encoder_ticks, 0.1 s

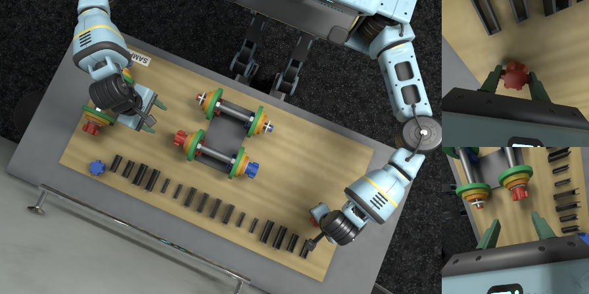R joints 140 44 -98 84 -60 86 -47, 563 -218 208, -3 35 -94, 100 -4 -5, 63. L joints 129 39 -112 63 104 -79 -13, 636 361 42, -1 0 -100, -56 -83 0, 53. Torso joints 361. Base. Camera 664 36 1160, -10 -5 -99, -40 92 -1
3646,2552,932,3006,1370,3022,1517,63,3519,2496,773,2766,3229,1143,1897,53,361,0,0,2048

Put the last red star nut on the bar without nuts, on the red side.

3669,2554,908,3024,1401,2989,1658,77,3549,2518,790,2833,3236,1146,1966,43,361,0,0,2048
